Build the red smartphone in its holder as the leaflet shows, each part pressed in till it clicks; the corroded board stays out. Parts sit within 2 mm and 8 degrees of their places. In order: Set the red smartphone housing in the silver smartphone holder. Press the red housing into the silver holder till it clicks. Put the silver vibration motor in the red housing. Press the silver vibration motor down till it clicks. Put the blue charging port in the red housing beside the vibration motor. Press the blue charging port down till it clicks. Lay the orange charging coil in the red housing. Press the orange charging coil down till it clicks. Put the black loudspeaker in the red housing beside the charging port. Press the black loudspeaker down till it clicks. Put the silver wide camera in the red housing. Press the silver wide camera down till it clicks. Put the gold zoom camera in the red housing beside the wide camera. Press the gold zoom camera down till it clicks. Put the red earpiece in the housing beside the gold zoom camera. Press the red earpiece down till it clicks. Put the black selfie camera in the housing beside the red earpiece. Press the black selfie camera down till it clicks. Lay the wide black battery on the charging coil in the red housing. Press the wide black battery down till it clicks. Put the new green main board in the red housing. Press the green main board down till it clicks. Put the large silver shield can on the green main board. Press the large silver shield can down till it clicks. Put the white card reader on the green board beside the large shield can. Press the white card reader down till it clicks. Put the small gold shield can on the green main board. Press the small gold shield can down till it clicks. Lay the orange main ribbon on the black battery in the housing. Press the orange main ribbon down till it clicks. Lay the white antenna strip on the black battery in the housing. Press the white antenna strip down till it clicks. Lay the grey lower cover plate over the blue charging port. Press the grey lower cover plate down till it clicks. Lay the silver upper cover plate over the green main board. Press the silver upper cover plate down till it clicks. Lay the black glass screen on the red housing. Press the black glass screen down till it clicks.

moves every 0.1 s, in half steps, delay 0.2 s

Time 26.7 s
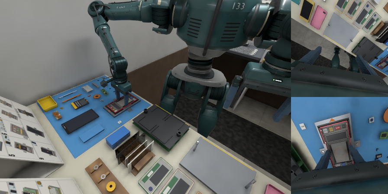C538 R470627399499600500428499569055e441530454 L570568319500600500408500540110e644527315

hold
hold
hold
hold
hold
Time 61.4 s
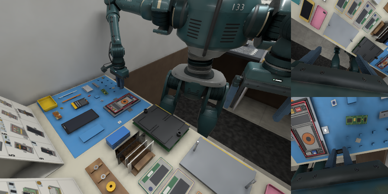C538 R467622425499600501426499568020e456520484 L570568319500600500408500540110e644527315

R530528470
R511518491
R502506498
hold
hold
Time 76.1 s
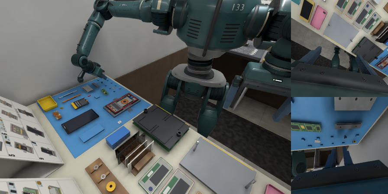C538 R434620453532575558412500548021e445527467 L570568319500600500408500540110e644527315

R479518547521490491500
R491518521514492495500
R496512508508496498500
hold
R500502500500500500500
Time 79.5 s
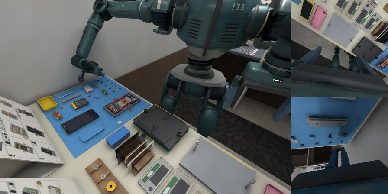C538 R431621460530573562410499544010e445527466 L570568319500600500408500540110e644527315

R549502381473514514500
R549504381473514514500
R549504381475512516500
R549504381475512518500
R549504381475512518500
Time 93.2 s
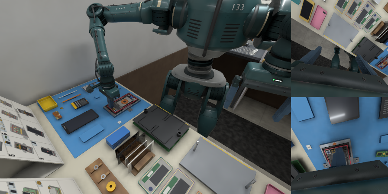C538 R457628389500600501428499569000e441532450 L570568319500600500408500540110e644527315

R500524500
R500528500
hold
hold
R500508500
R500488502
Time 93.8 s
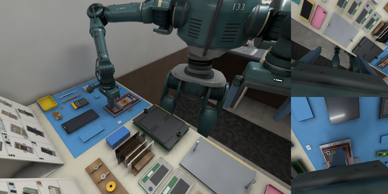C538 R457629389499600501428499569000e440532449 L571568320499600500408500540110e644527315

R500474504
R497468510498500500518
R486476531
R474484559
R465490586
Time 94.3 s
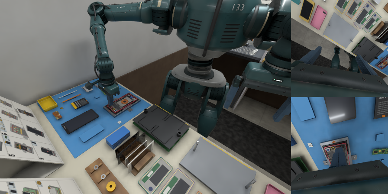C538 R456624391500600500428500569004e441531453 L570568319500600500408500540110e644527315

R460494600
R455498607
R453502605e547476581
R453502605
R455502605
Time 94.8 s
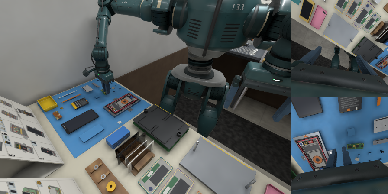C538 R446622416500600500428500569018e449523475 L570568319500600500408500540110e644527315

R455502607
R456504603e541482543
R461510588e530490530
R470516568e517498515
R481520545
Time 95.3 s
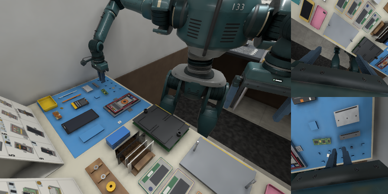C538 R433622444500600500428500569018e462517491 L570568319500600500408500540110e644527315

R491518519
R496512508
hold
hold
hold
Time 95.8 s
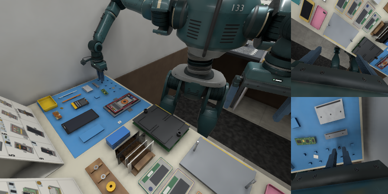C538 R430627453500600500428500569018e464517492 L570568319500600500408500540110e644527315

R500510498500502500500
R500520498500504500500
R500518500
R500512500
R500506500
hold
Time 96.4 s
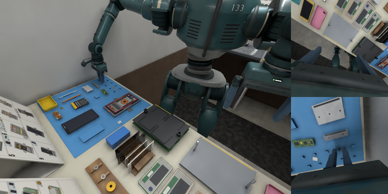C538 R430629452500600500429500570018e462518491 L570568319500600500408500540110e644527315

hold
R500500500500500500497
hold
R500500500500500500497
hold
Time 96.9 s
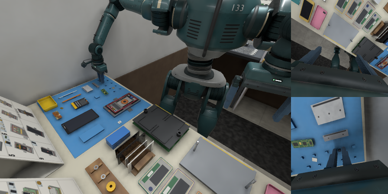C538 R430630452500600500429500570015e461519490 L570568319500600500408500540110e644527315

R500500500500500500497
hold
R500500500500500500497
hold
hold
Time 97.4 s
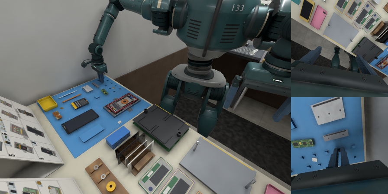C538 R430630452500600500429500570008e461519490 L570568319500600500408500540110e644527315

hold
R500488500
R502476496
R509466477
R519464451
R531474426
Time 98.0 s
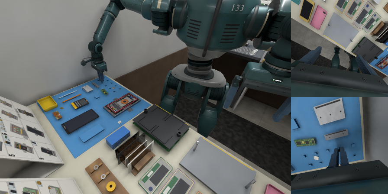C538 R430627451500600500429500570007e463518491 L570568319500600500408500540110e644527315

R538486404
R540494396
R543498394500498500500
R543500392
R541500392
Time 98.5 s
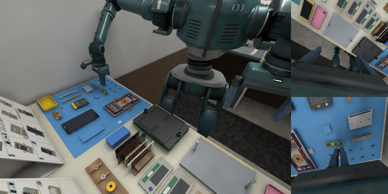C538 R439622428500600501429500570007e457519486 L570568319500600500408500540110e644527315

R541502392
R540504396
R536512410
R528518432e473518424
R516522461e485510445
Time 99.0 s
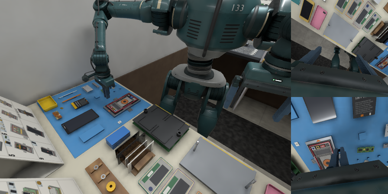C538 R451622400500600500428499570007e445527466 L570568319500600500408500540110e644527315

R505518480e494506472
R502514496
hold
hold
hold
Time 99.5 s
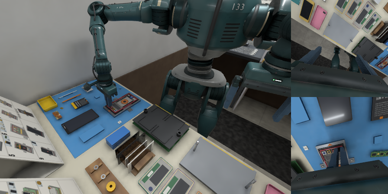C538 R454627392500600500428499570007e441530453 L570568319500600500408500540110e644527315

hold
R500502500500498500500
R500504500
R500504500
R500504500
hold
R500500500500500500506
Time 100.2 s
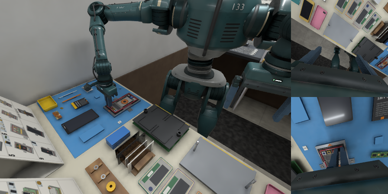C538 R454628392500600500428500569007e441530453 L570568319500600500408500540110e644527315

R500500500
hold
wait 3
R500498500
R500496500
R502496498
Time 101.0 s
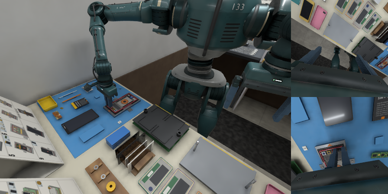C538 R454628392500600500428500569013e441531453 L570568319500600500408500540110e644527315

R504498496
R506500496
R506500496
hold
hold
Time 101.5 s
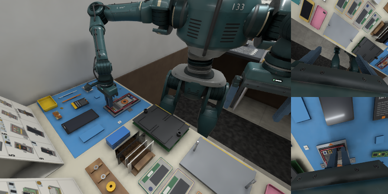C538 R455627391500600500428500569013e441531453 L570568319500600500408500540110e644527315

R500500500500500500487
hold
hold
hold
hold
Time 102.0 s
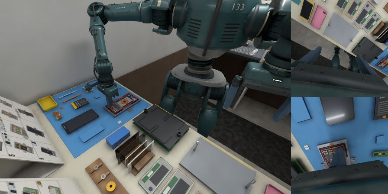C538 R455627391500600500428500569000e441531452 L570568319500600500408500540110e644527315

R500502500
R500504500
R500506500
R500506500
R500512500
R500518500
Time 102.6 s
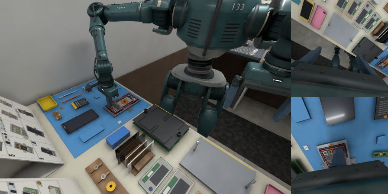C538 R455628391500600500428500569000e441531452 L570568319500600500408500540110e644527315

R498522500
R498526502
R498528502
hold
hold
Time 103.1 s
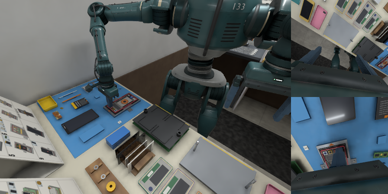C538 R455629391499600500428499569000e441531451 L571568320499600500408499540110e644527315

R498506502
R498488502500498498500
R496474502500486500500
R492468502500470500540
R466476506500448500540
R435484510500428500540
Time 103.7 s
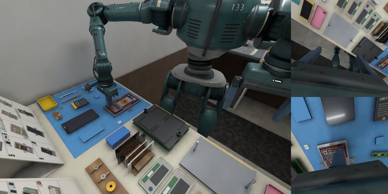C538 R455626391500600500425500566000e441531453 L570568319500600500408500540110e644527315

R411490515500420500540
R395494520500416500540
R387500519500418500540
R389504519500416500540
R407512514500416500540
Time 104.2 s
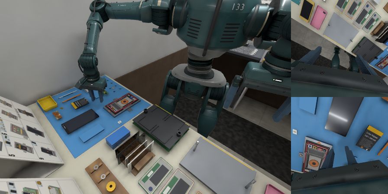C538 R436622394500600500400500508039e442528459 L570568319500600500408500540110e644527315

R427518512500420502500
R453522509500436502500
R478520505500456502500
R492512502500478502500
hold
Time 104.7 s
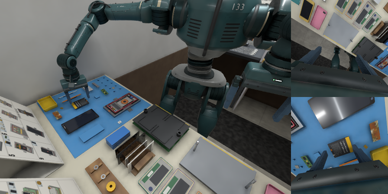C538 R413625398500600501419501441084e441530455 L570568319500600500408500540110e644527315

R502502500500498500500
hold
hold
R500510500
R500520500e495498486
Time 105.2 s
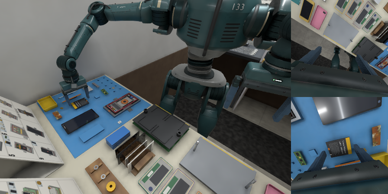C538 R412627398500600500426500433088e441530454 L570568319500600500408500540110e644527315

R500518500e497500486
R498510498
hold
R500502500
R500502500502500500496
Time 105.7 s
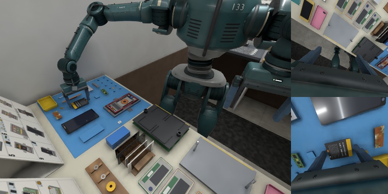C538 R412630398500600501426500433088e441531452 L570568319500600500408500540110e644527315

hold
R500500500500500500500
R500500502500500500496
hold
R500500500500500500496
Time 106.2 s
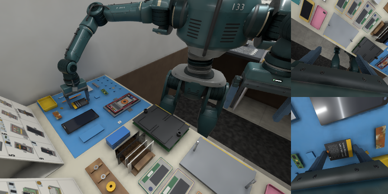C538 R412631398500600501426501433084e441531451 L570568319500600500408500540110e644527315

hold
R500500500500500500496
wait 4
R502486500
R506472500
R530462502498498500500
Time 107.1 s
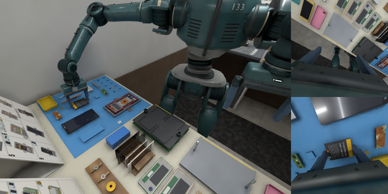C538 R412631398500600501426501433077e441531451 L570568319500600500408500540110e644527315

R560460504500496500500
R594472504500496500500
R618486505
R628496508500498498500
R630500508500496498500
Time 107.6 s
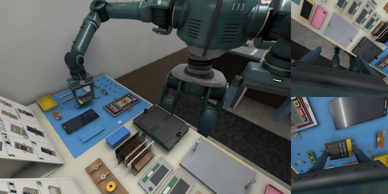C538 R425622399499600501427500431077e443528460 L570568319500600500408500540110e644527315

R632502508
R626506506500496500500
R610512505
R588518505500498498500
R552522503500498498500
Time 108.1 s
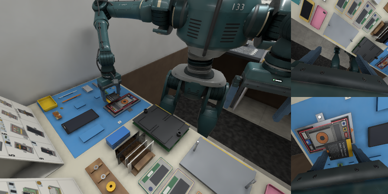C538 R459622401499600500430499429077e444527463 L570568319500600500408500540110e644527315

R524524501
R506514500
R502504500
hold
hold
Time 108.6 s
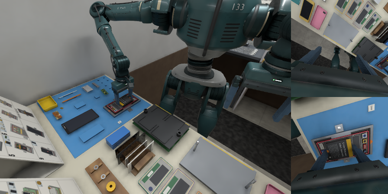C538 R473627402500600500431500428077e442531457 L570568319500600500408500540110e644527315

R500504500
R498506500
R498506500
hold
hold
R500500500502500500510
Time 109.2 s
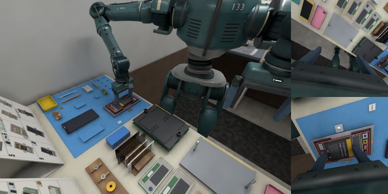C538 R473628402500600500431500428077e442531457 L570568319500600500408500540110e644527315

R500500500502500500505
hold
hold
hold
hold
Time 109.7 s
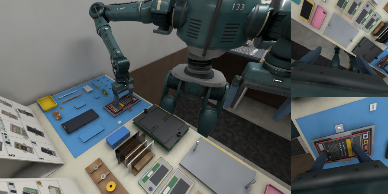C538 R473628402500600501431501428082e442531456 L570568319500600500408500540110e644527315

hold
R500496500
R500492500
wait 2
R500500498
R502500498500500500470
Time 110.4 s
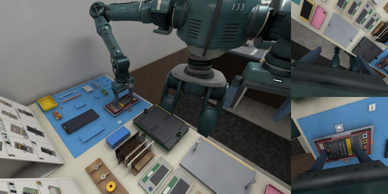C538 R473627402500600501431501428082e442531457 L570568319500600500408500540110e644527315

hold
hold
hold
hold
hold
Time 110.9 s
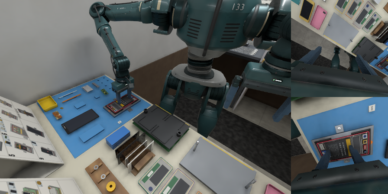C538 R473627402500600501431501428054e442531456 L570568319500600500408500540110e644527315

hold
R500502500
R500504500
R500504500
R500506500
R500512500
R500520500
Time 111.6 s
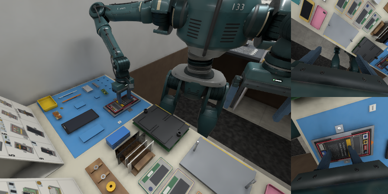C538 R473628402500600501431501428052e442531456 L570568319500600500408500540110e644527315

R500526500e495506484
R498530500e495506480
hold
hold
hold
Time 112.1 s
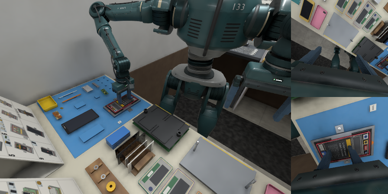C538 R473628402499600501431500428052e442531455 L571568320499600500408499540110e644527315

hold
R498510500500498500482
R498490502
R498476502500500500500
R494470506498504500500
R473476520500506500500
